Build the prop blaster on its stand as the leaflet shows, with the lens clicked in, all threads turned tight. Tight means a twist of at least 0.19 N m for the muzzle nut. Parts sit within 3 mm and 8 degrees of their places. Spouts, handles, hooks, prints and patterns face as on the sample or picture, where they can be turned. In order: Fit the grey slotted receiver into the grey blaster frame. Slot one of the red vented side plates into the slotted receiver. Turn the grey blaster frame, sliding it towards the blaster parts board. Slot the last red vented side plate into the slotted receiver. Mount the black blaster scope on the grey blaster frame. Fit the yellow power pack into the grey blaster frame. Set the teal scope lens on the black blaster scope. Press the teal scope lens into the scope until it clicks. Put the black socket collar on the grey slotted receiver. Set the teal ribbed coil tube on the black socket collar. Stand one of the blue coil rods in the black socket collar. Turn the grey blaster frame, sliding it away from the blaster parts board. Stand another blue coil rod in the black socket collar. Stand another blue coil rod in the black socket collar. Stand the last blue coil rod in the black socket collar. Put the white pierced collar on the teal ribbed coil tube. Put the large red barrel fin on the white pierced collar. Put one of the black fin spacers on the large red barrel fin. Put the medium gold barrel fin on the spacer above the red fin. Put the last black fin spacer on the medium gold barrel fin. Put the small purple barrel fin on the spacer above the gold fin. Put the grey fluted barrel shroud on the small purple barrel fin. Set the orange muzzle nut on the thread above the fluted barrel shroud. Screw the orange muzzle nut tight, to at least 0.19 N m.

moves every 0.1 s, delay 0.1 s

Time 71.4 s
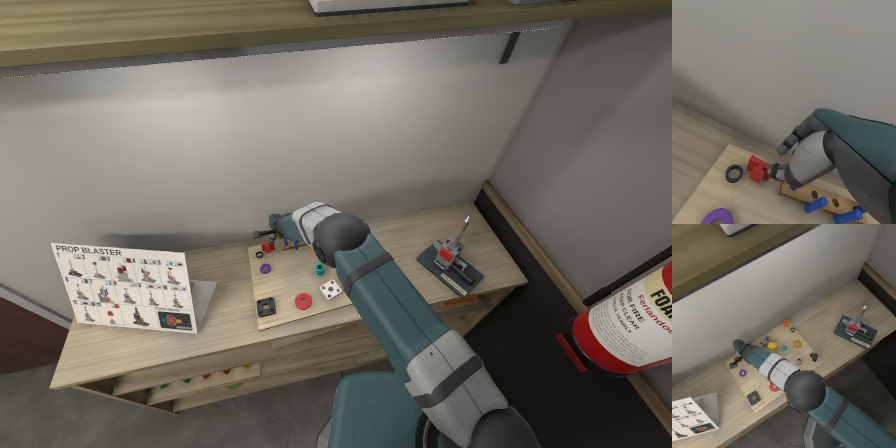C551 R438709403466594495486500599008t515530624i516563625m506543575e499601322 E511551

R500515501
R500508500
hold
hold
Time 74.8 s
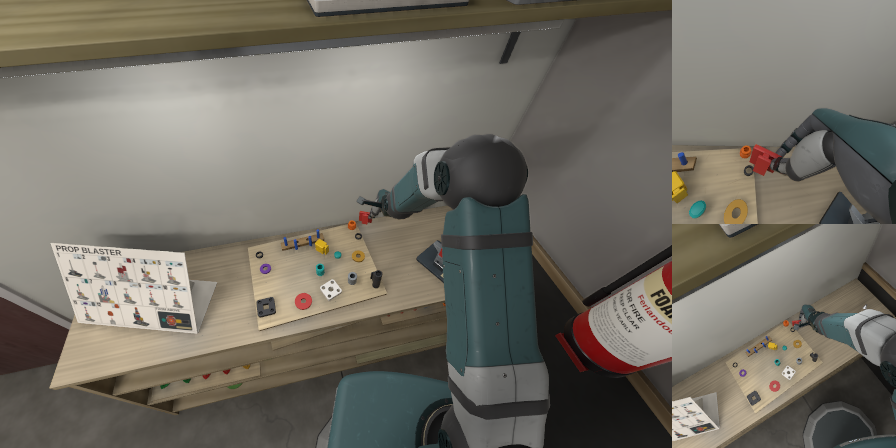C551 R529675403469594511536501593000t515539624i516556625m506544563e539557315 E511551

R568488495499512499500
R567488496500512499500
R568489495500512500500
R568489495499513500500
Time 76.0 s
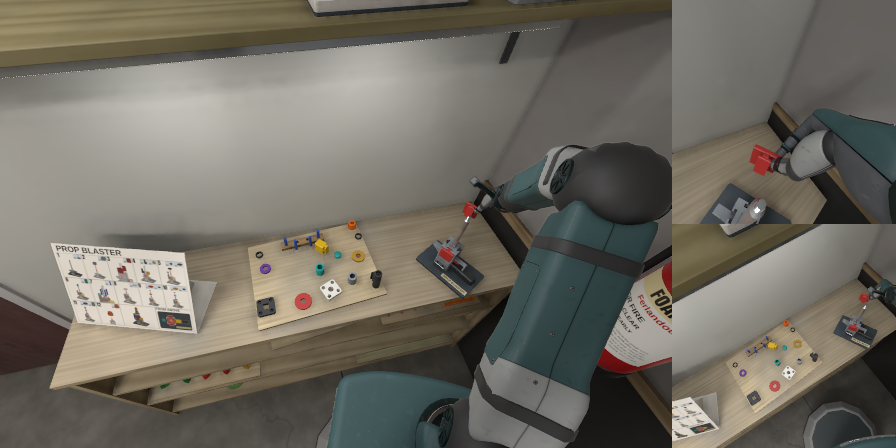C551 R607664396478595523576502564000t515539624i516556625m506544563e570553306 E511551

R500531488
R488538487500499500500
R483538487500498500500
R485530490500498500500
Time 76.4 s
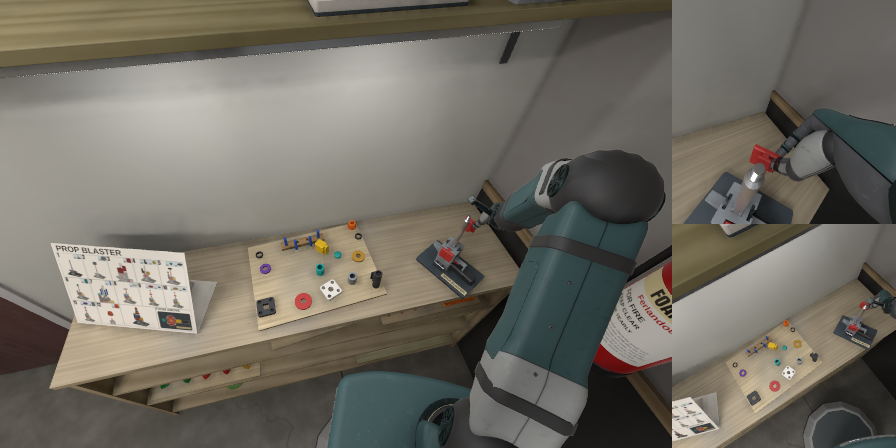C551 R607678391478595523577502564000t515539624i516556625m506544563e574558309 E511551

R491520494
R496510498
hold
R499500500
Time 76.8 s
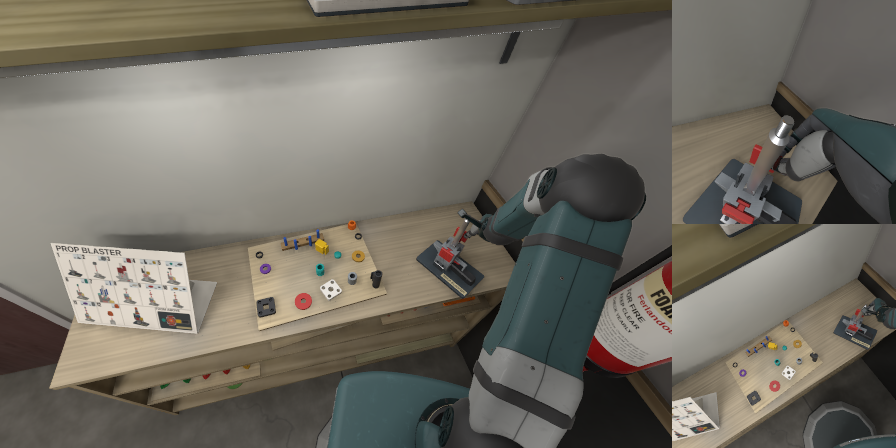C551 R603685389478595523576502565000t515539624i516556625m506544563e574562313 E511551

hold
R500500500
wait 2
R501504500501501500500t502513496m500501500
R501508500502502501500
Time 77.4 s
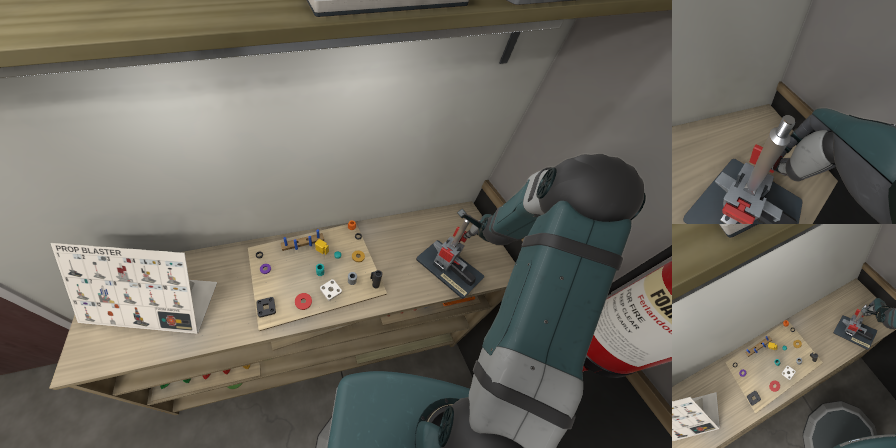C551 R603685389478595523576502565000t515539624i516556625m506544563e574562313 E511551

R501510500
R501511500
R501513499501501501500
R501516499501502501500
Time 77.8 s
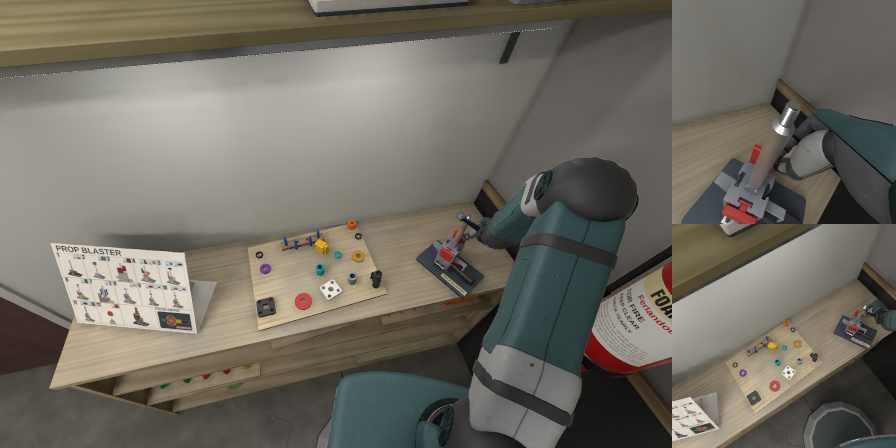C551 R604689389478594525577502563000t515539624i516556625m506545563e575565314 E511551

R501514499501502501500
R500510498500502501500
R500505499
hold
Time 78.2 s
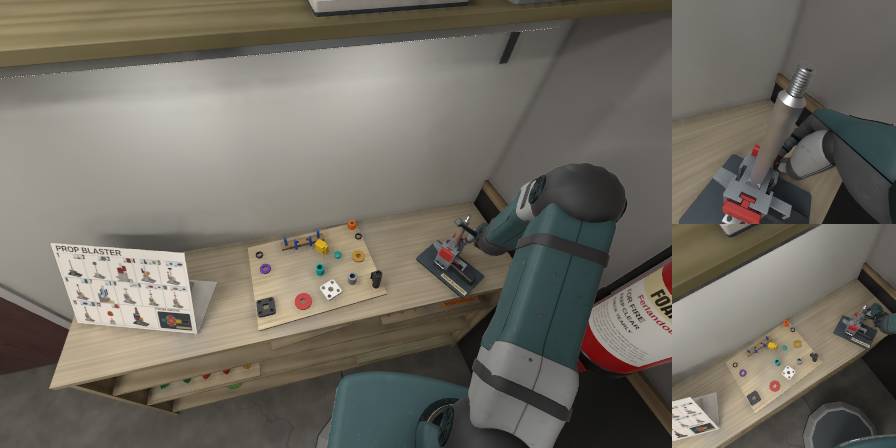C551 R604695389477594526579502561000t515539624i516556625m506545563e576569316 E511551

R500501500500500500500
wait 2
Rt501507498i501493498
Rt500499500i500499500
Rt500498500i500502500
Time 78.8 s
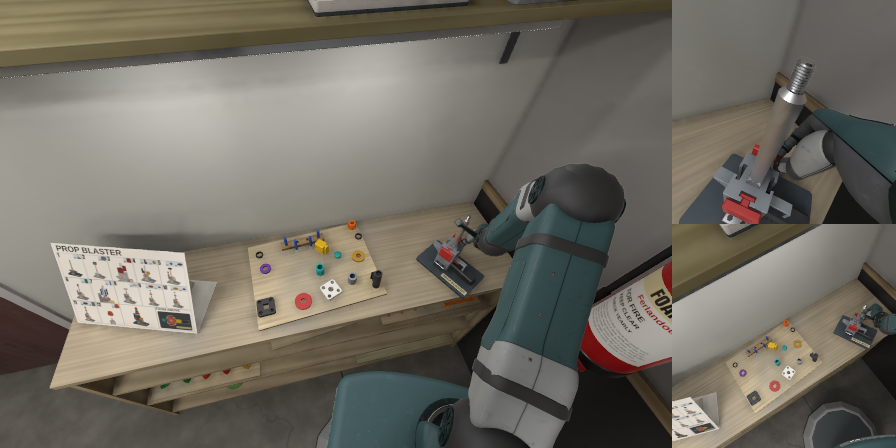C551 R604695389477594527579502561000t515539624i516557625m506545563e576569317 E511551

Rt500495500i500504500
Rt500495500i499504499
hold
Rt500496500i499500500
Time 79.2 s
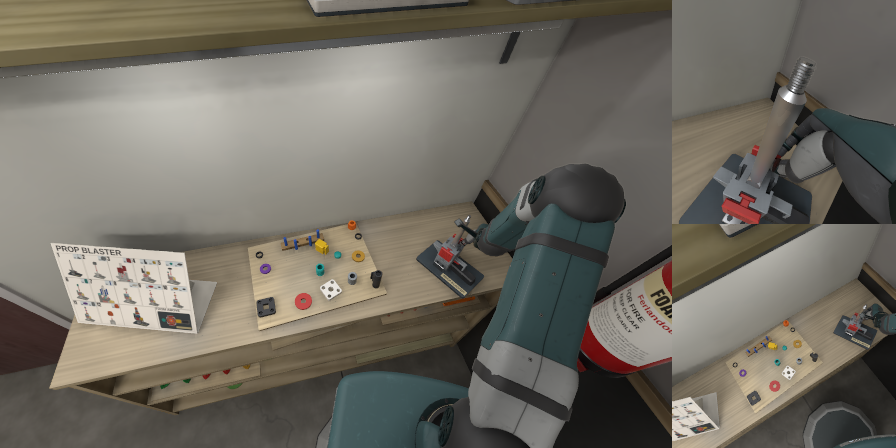C551 R604695389477594527579502561002t516536624i516561625m507545563e576569317 E511551

Ri500499500
R499498498t499497500i500499500
R498494494t499497501
R497491491t499497501m500500502
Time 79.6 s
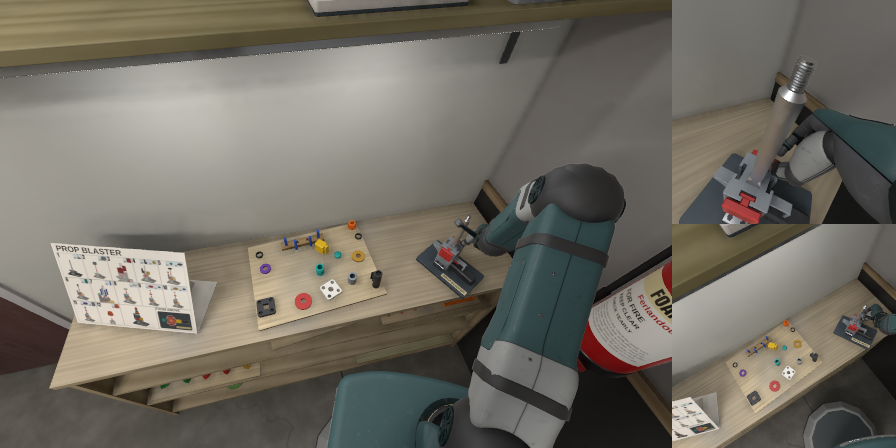C551 R604695389476594526579503561005t516533624i515561625m507545563e576569317 E511551

R496491490t500499500i500501500m500500504
R496494491m500499504
Rm500499507
Rm500500504
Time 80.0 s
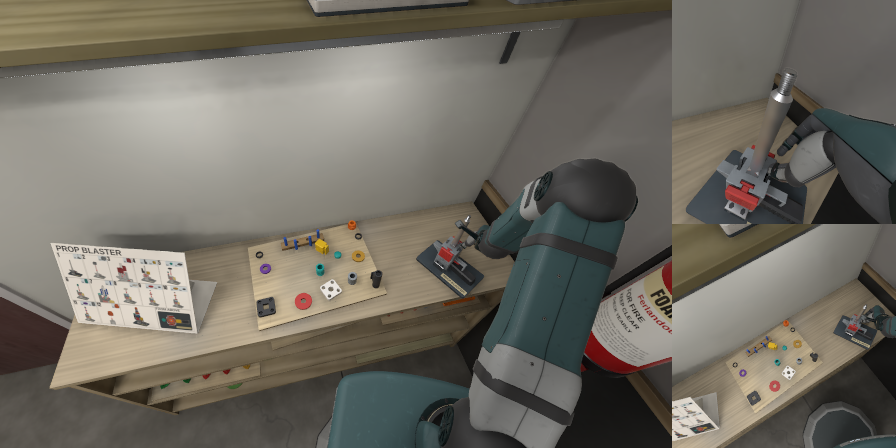C551 R602692385477594527579502561007t515531624i516562625m507544566e575565314 E511551

Rm500501504
Rm500500502
R500499500m500500502
Rm500500502
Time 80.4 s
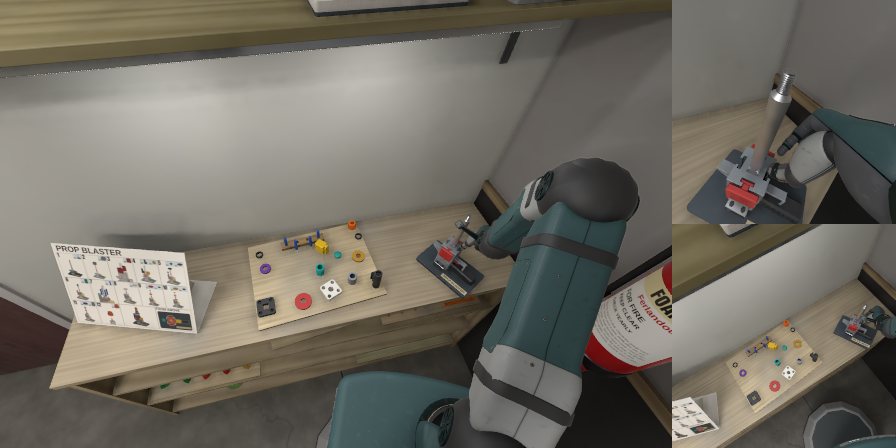C551 R602692385477594526579502561007t515531624i516562625m507544572e575565314 E511551

hold
Rm499500502
R497500497500499499500t500489500i500511500
R492499491499496497500
R483499483498491494500
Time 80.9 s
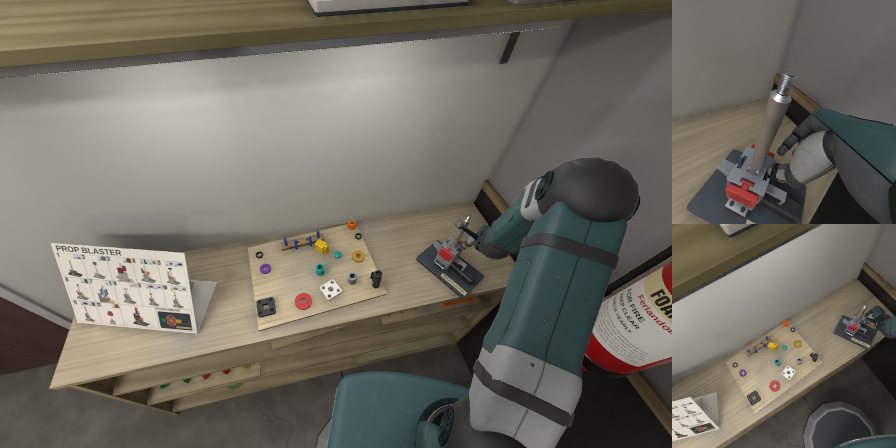C551 R602691384477594526579502562011t515529624i516565625m506544574e575564314 E511551

R473499476498486491500
R460500472497478486500
R447501472496469481500
R439503477495464478500
